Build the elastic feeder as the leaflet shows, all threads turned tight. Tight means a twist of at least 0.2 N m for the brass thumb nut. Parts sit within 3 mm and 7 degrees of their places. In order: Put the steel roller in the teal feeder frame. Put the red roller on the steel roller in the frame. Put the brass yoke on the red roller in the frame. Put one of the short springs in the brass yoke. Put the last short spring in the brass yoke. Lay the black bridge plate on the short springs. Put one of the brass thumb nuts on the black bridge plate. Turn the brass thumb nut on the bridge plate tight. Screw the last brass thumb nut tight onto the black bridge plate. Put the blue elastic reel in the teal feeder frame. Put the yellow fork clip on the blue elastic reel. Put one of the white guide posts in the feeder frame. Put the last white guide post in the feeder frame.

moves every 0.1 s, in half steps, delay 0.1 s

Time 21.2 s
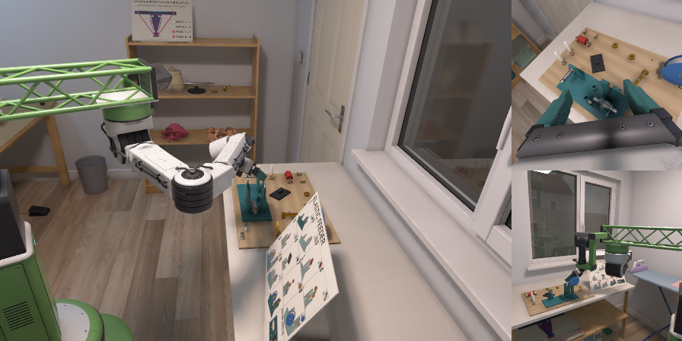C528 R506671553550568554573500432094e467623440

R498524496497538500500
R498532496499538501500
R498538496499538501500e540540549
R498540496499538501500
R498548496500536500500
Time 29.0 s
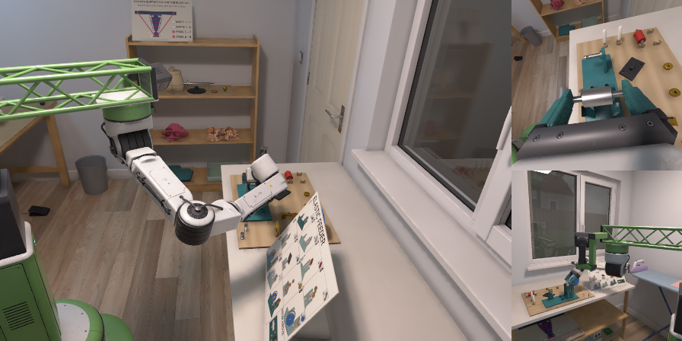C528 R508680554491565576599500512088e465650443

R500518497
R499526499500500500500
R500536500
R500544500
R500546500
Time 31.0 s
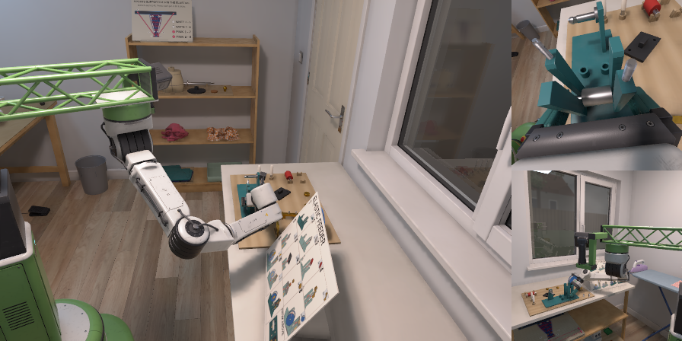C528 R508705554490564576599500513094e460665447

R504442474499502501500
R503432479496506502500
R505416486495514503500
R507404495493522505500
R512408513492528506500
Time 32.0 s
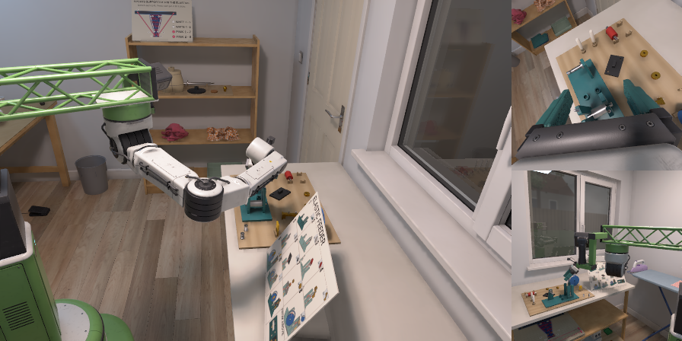C528 R516672560512573567596507475094e472632445

R542506577489538509500
R540508578491538508500
R540508578491536508500
R542508577488536508500
R542508577488536508500
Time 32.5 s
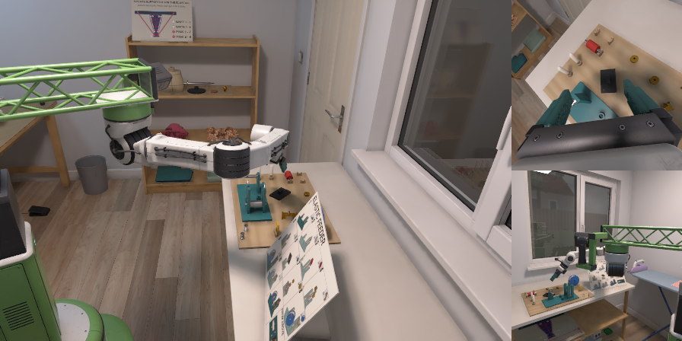C528 R528675581526580554582511444094e489614468

R542508577491536508500
R540508575491538508500
R539508577489538506500
R539508577488536508500
R539510574489536509500
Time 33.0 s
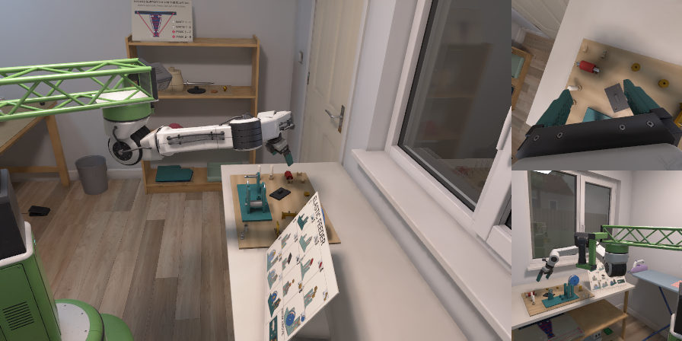C528 R539677602535587535558509419094e498607500

R536514571489536506500
R534520570489536506500
R531534562489536509500
R526550549489536509500
R514570526490530505500
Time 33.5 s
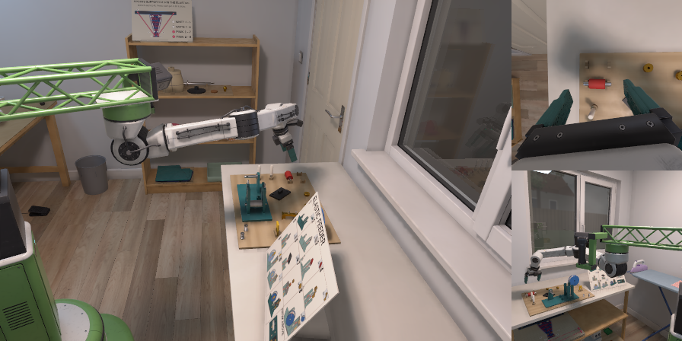C528 R548683620535592514527504404094e496613534

R505582507492524503500
R501572496495516503500
R500552497
R500528497
R500512497
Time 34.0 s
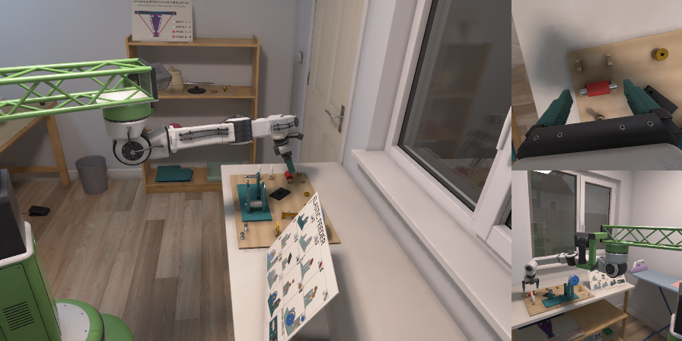C528 R550700622534594504512500401094e491625550

R500504500
hold
R500502500
hold
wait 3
R500516500
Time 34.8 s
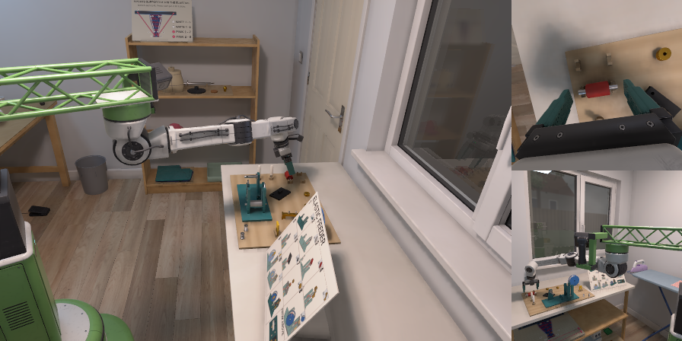C528 R550701622534594504512500401094e491626550

R500534500501502501500
R501544501
R503540500
R503534500
R503522500
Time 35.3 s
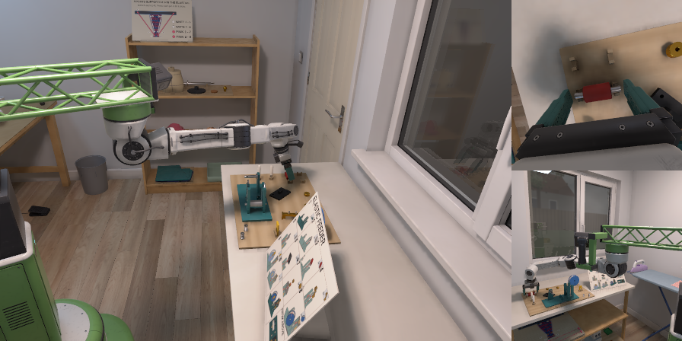C528 R550709622534594504511500401094e489632552

R500510500
R500502500
R500500500500500500485
hold
hold
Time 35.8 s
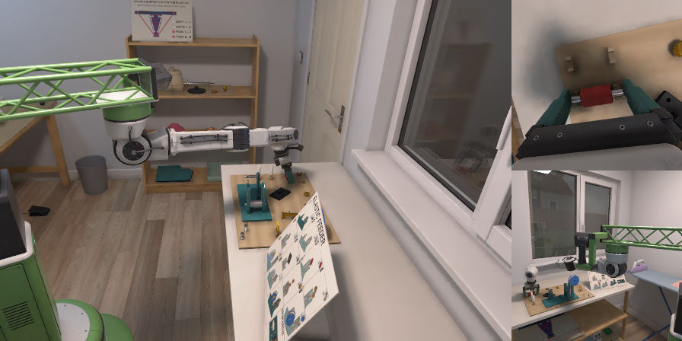C528 R551712622534594504511500401094e489634553

hold
hold
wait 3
R500478500500498500500
R499458499501496499500
R492444488503486497500
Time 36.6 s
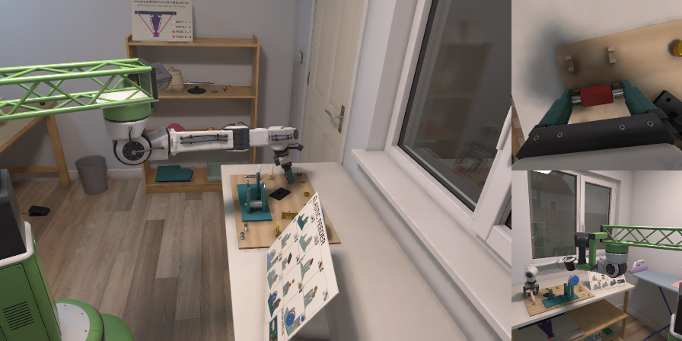C528 R550711622534594504512500401087e489633552

R485446471505476497500
R477450456508470494500
R470458447508466494500
R465464440508464494500
R465464440510464495500
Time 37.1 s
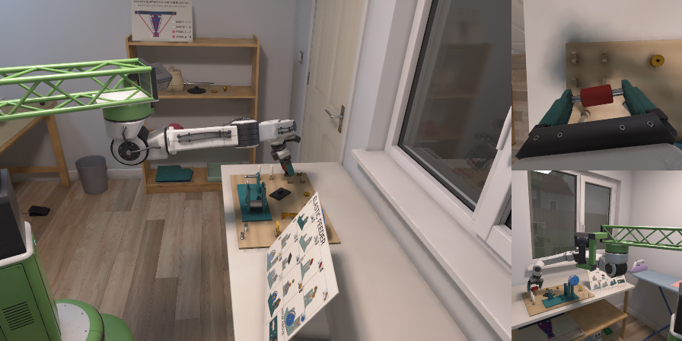C528 R546698614536592517533504406087e497620530

R465464440510464495500e506462391
R462466440508464494500e499468395
R464466438508464494500
R465466440508464494500
R464466438508464494500
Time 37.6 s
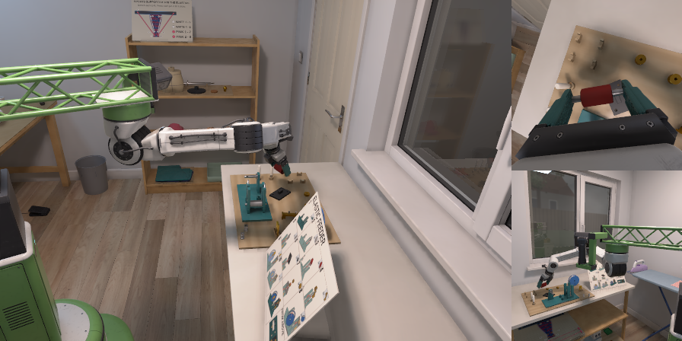C528 R536689598533588535562508422087e498611501

R462464440511464494500
R464464438511466494500
R464466438508466494500
R462466440508464494500
R462466440508464494500
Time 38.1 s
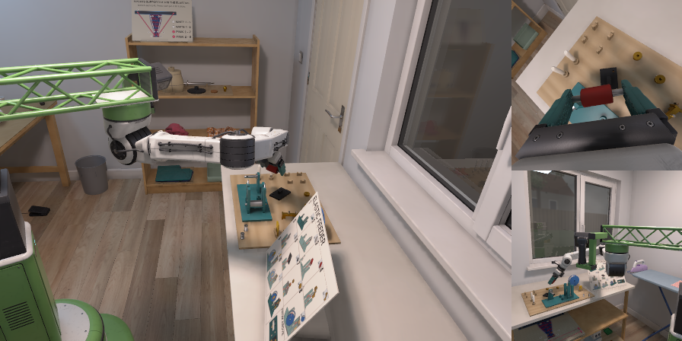C528 R526680582524582551584508447087e491611474

R464464438511464494500
R464466438510464495500
R464468438508464494500
R462472440508464494500
R464480444511464494500
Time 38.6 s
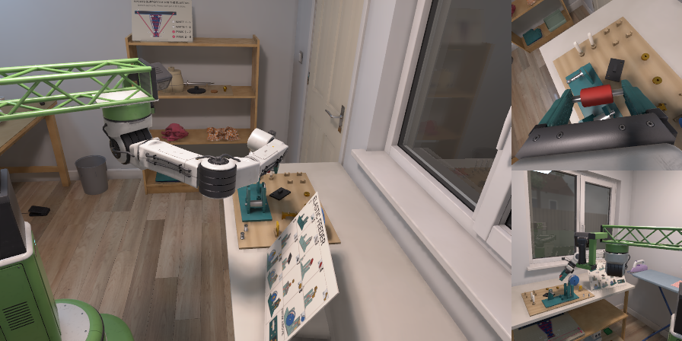C528 R515670564509576564598505481087e476624448

R469494451510466495500
R477522466507468495500
R486544480507472495500
R494550492505482497500
R497542497
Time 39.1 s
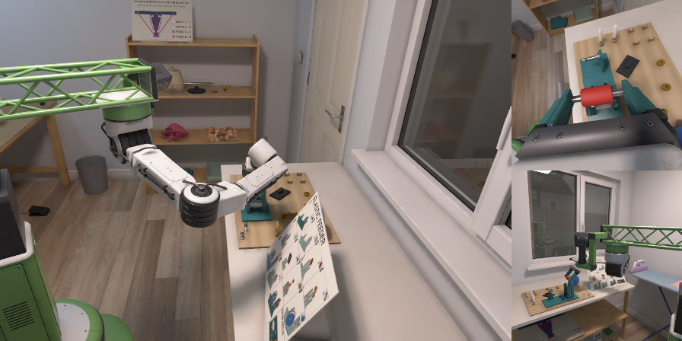C528 R508673554494571570600500508087e469637443

R500526500
R500512500
R500504500
R500502500
hold
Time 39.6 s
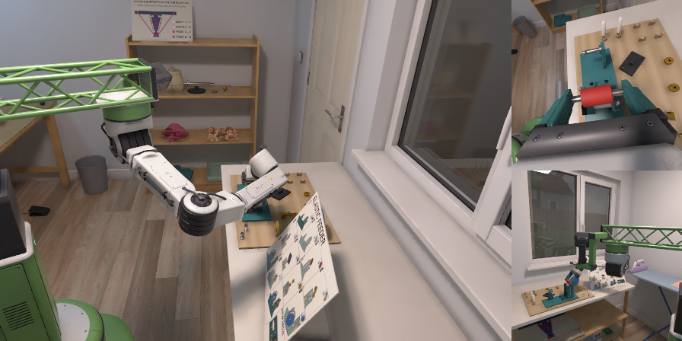C528 R508680554492571570599500511087e468642443

R500500500
hold
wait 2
R500508500
R501516501
R501518501499498501500
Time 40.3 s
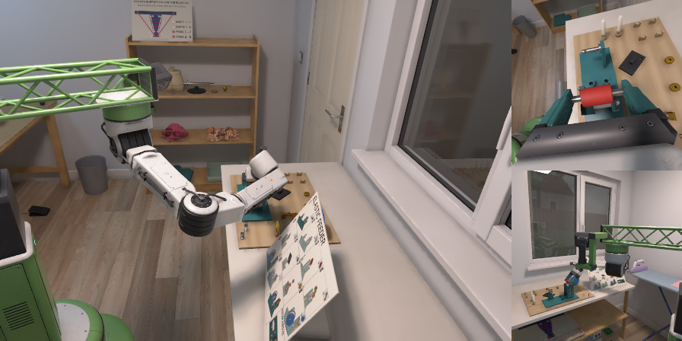C528 R508682554492571570599500511087e468643443

R500518500
R500522500500500500500
R501528499
R500538497
R500544500
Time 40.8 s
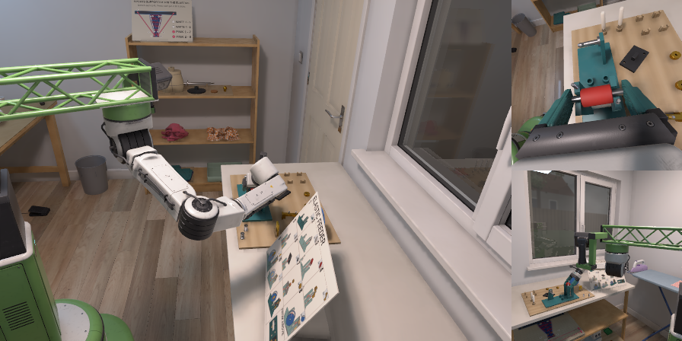C528 R508688554492571570599500512087e468646444

R500542500
R500538500
R500528500
R500518500
R499508499
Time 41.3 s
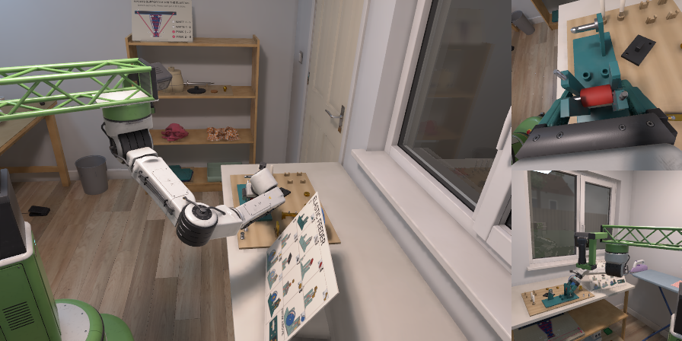C528 R509698554492571570599500512087e466652445

hold
hold
R499502501500500500510
hold
hold
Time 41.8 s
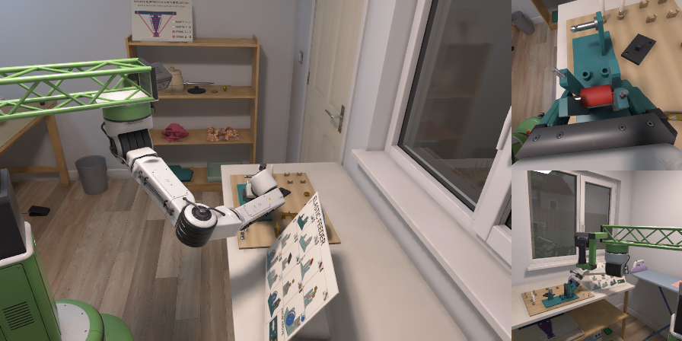C528 R509699554492571570599500511087e466653445

hold
R500496497
R501478490
R503458481
R503442479499504501500
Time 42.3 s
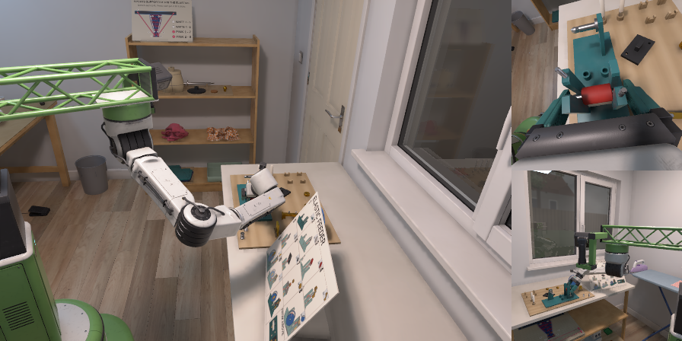C528 R509696553492571570599500511094e466652445

R503434479497508503500
R503418484495516503500
R504404493492524506500
R505396497492530509500
R507398498491532510460
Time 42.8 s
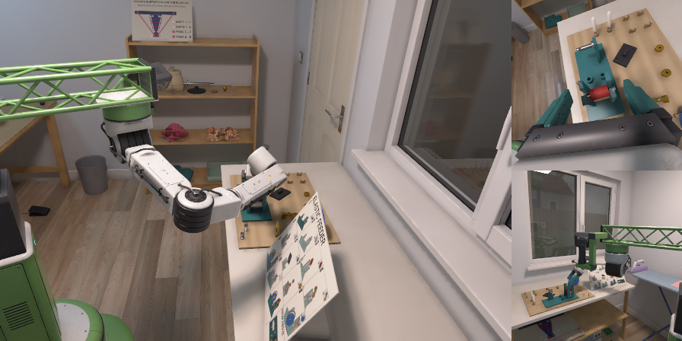C528 R510675549499574567600504497094e466637440

R515412498489534509460
R524430497489534509460
R532448497491534510500
R538462496489536509500
R544478496489536509460
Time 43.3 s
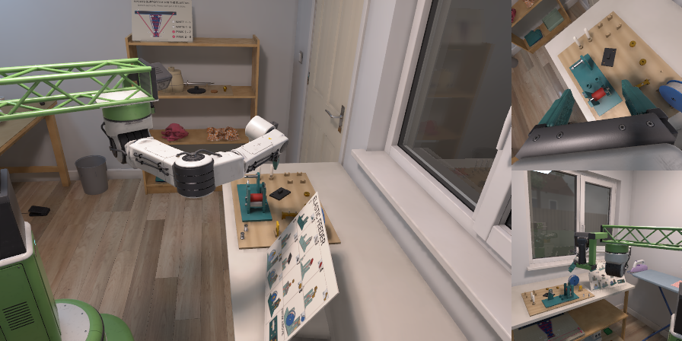C528 R516655548512580558593512465083e468612441

R546488496489534509460
R551494494489534509460
R551496494489534509467
R551498494489536509500
R551496494489536509500
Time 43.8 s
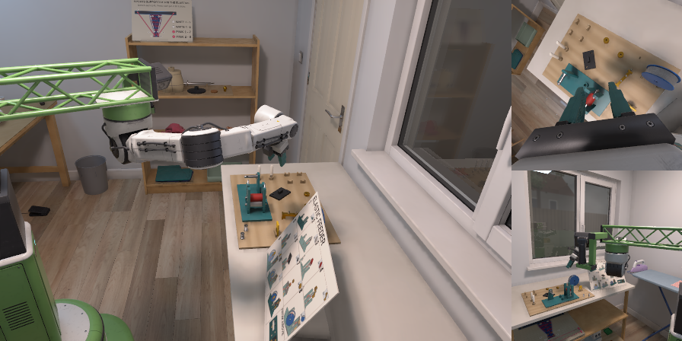C528 R529653546521587545576515436038e472597449

R548498494489536509500e524482540
R546502493489534509500e525494538
R542516495489534509500e529508536
R537528495488536508500e529508536
R529546494488536508500
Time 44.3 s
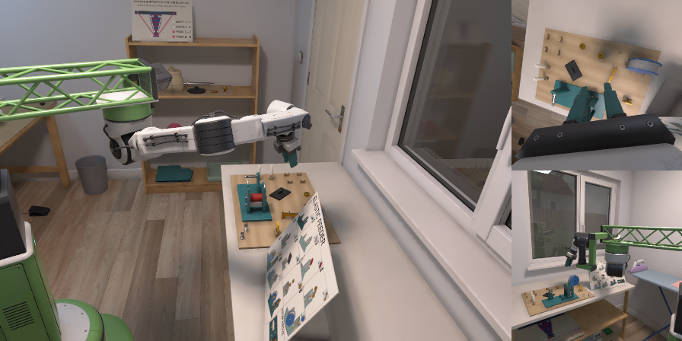C528 R541655545524593528549513414028e478593460

R522560493489534509500
R515578495489534509500
R510592495489534509500
R502602494489534509500
R500606494491532508500
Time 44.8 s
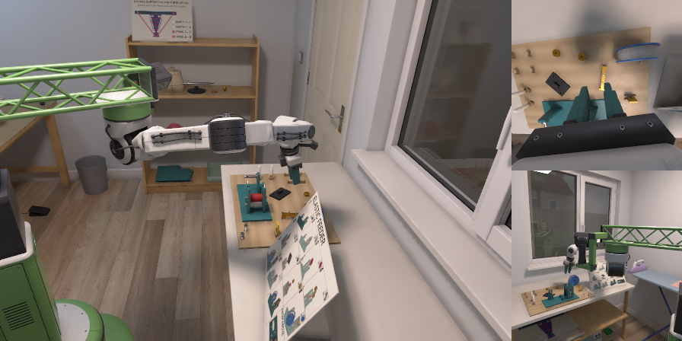C528 R546675543522597511518506402028e486597470

R497600497491530508500
R497590497492526506500
R497568497495516503500
R500546497496508502500
R499526499
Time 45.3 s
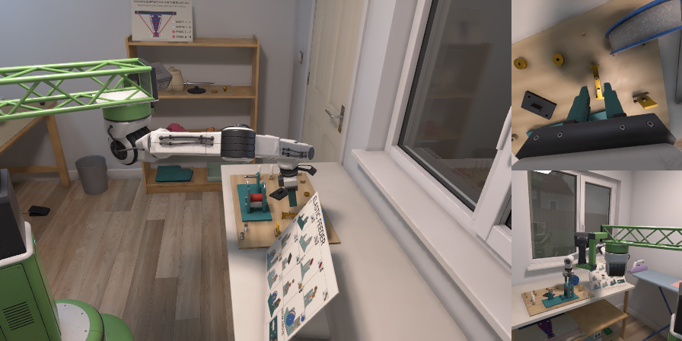C528 R545698542518598499496500400028e493607479

R500512500500500500500
R500504500
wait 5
R500500500
hold
hold
R500514500
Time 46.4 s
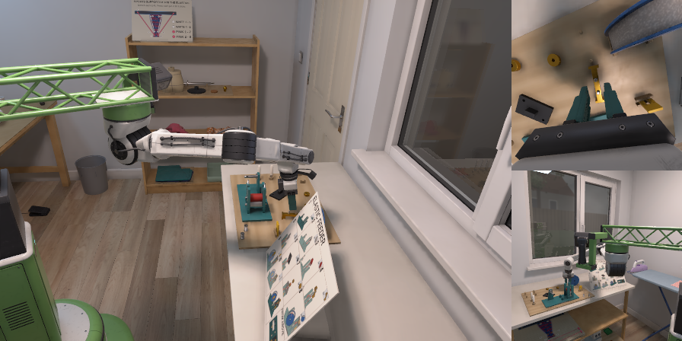C528 R545701542518598499496500400028e493610480

R500530500
R500538500
R501534499
R501528499
R501520501
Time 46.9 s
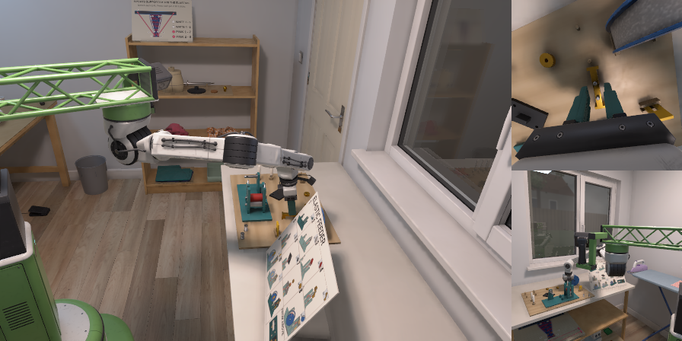C528 R546708542517598499496500400028e494614481

hold
R500502500501498501500
hold
R499500499500500500479
hold
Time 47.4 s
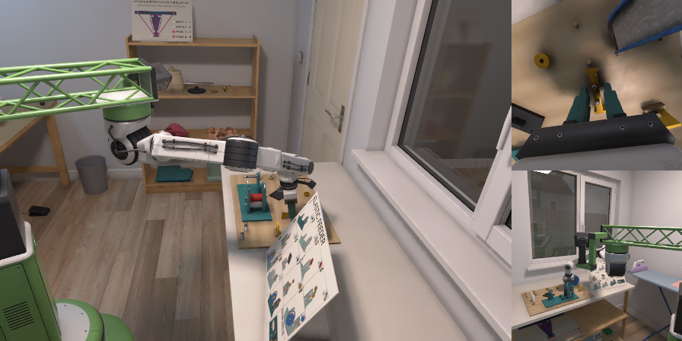C528 R546711542517599500497500400028e495616481

hold
hold
hold
hold
hold
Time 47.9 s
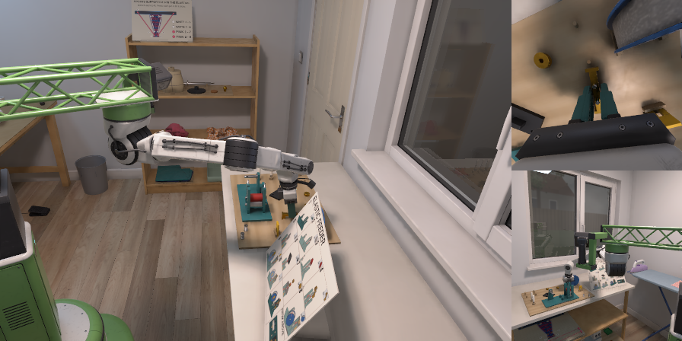C528 R546711542517599499496500400013e495616481

hold
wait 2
R500480500
R500456500
R500430500500498500500
R500414500
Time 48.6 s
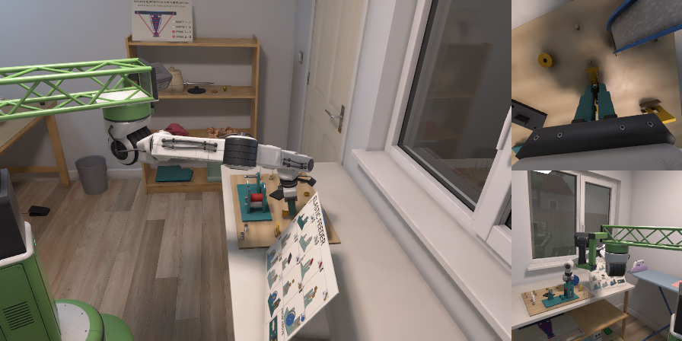C528 R546707542517599499496500400012e494613481

R499400499500496500500
R493394502500494500500
R475398507500494500500
R454408513500494500500
R427432519500492500500e479464479
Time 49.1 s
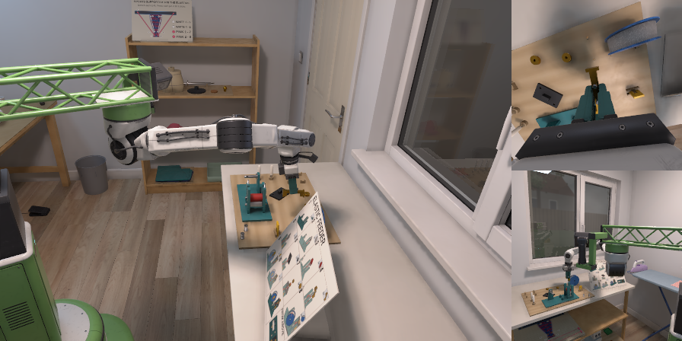C528 R543681543517598500500500400012e490598477

R408458523500492500500e485494471
R398480525500492500500e490506475
R397492526499492501500e495500488
R402502523499492501500e501514493
R415508521500492500500e505518497
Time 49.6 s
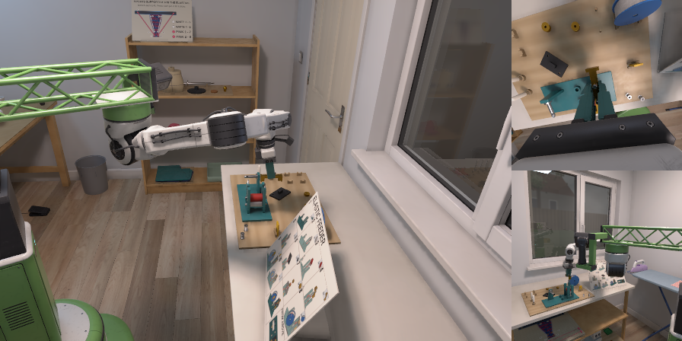C528 R520671549518598501508500400012e486593472

R450522512e506516500
R482530505
R499526501
R500512500
R500504500
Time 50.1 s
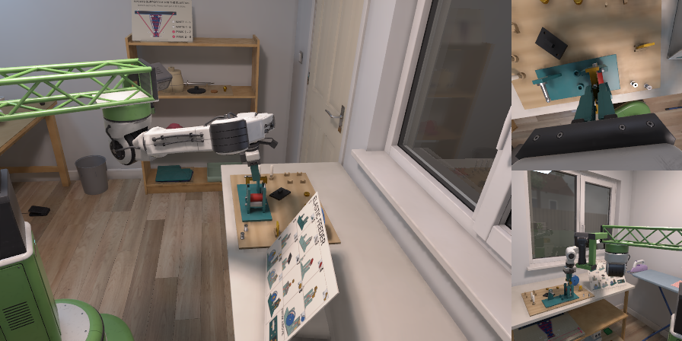C528 R508676552518598502511500401012e487598472

R500502500
hold
R500500500
hold
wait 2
R500506500500498503500
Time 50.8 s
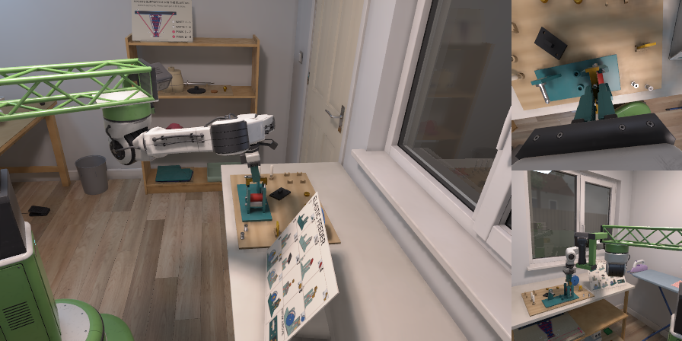C528 R508677552518598502511500401012e487598472

R501514499
R501518499
R500518500
R500526500
R499536499
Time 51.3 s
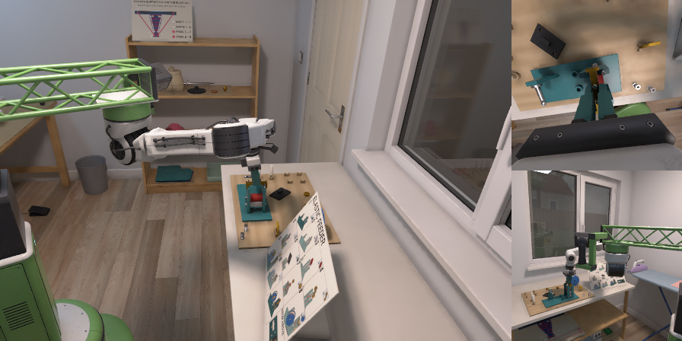C528 R509682552517599502512500401012e488601472

R499540499
R500538500
R500528500
R500518500
hold
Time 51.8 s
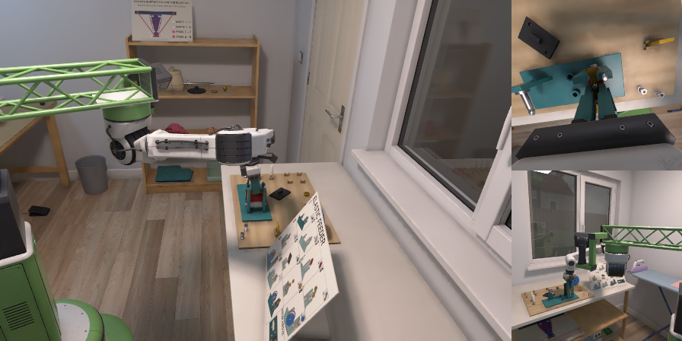C528 R509691552517599502512500401012e490606473

hold
R500502500500500500510
R500502500500500500507
hold
hold
R500496500
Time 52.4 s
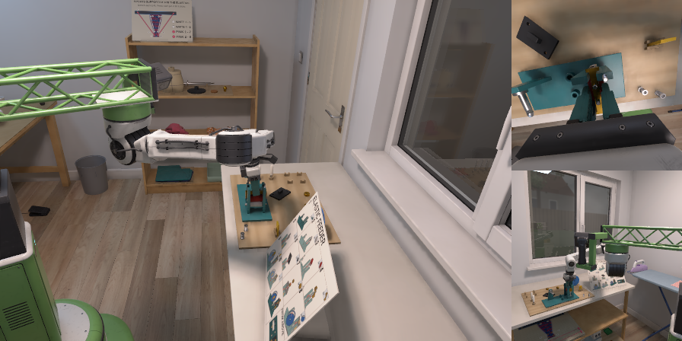C528 R509692552517599502512500401022e490607473

R499478499
R497456500
R496434499501498499500
R497428492500496497500
R488454460501494493500
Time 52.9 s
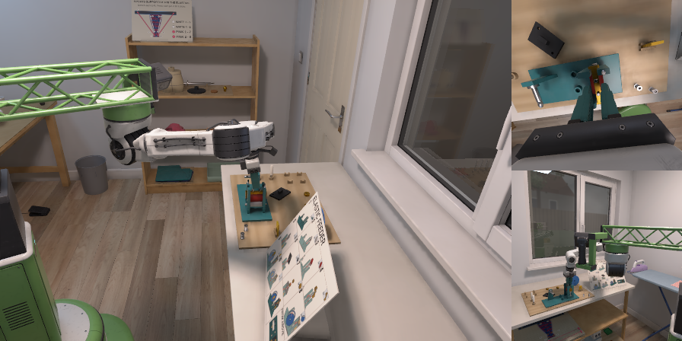C528 R508682552518598503513500401019e489602472

R477488426502492489500
R472516408502490489500
R472532408502490489509
R473540410504492490500
R472542411504492490500
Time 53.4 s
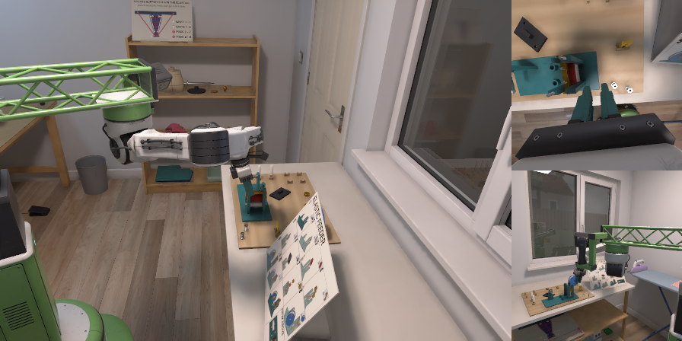C528 R502683531527596506521500402019e476597454

R472544411501492490500
R473546415501492490500
R479552433502494491500
R486554453501494493500
R493550475
